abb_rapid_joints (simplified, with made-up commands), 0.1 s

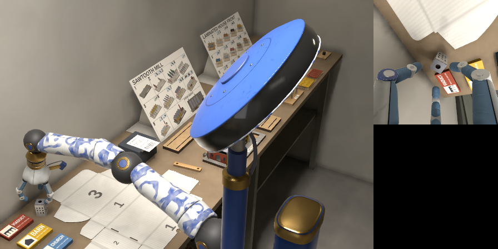R joints 13 70 57 33 -55 79 -105, 753 14 73, 20 0 -98, -49 87 -10, 65, tips 0 -40 146, 35 20 146, -35 20 146. Torso joints 515. Base. Camera -380 869 1180, 44 -73 -53, -86 -51 -1
MoveAbsJ [12.6,70.2,57.0,33.4,-55.2,78.7,-104.9], v10, fine, tool0;
g_MoveTo 64.5;
Set_thumb [0.0,-40.3,145.9];
Set_index [34.7,20.1,146.3];
Set_middle [-34.8,20.4,146.3];
Set_torso [514.8];
Set_base [0.0,0.0,0.0];

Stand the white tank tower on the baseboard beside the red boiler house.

MoveAbsJ [13.1,70.1,57.0,34.5,-55.1,78.2,-104.7], v50, fine, tool0;
g_MoveTo 63.7;
Set_thumb [0.0,-38.4,145.9];
Set_index [32.9,19.1,146.3];
Set_middle [-32.9,19.5,146.3];
